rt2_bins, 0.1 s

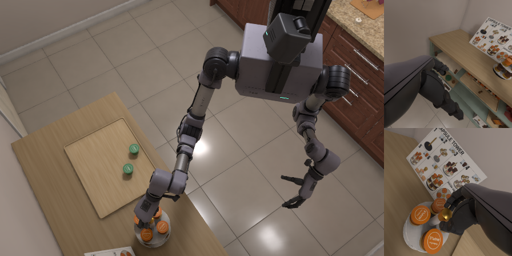R 573 -387 190, 0 -1 -100, 92 -39 0, 35, tips 15 22 124, 23 72 126, 5 72 125, -11 40 65, -27 38 59. L 357 143 208, -2 -72 -69, -95 -20 23, 96, tips 15 12 123, 26 -105 124, 5 -106 125, -16 -106 122, -40 -102 103. Base. Camera 928 -177 1614, -49 -7 -87, -18 98 2

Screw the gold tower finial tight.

0 127 128 128 129 128 170 163 128 128 128 128 128 128 128 128 128 128 128 128 128 128 128 128 128 128 128 128 128 0 128 128 128 128 128 128 128 128 128 128 128 128 128 128 128 128 128 128
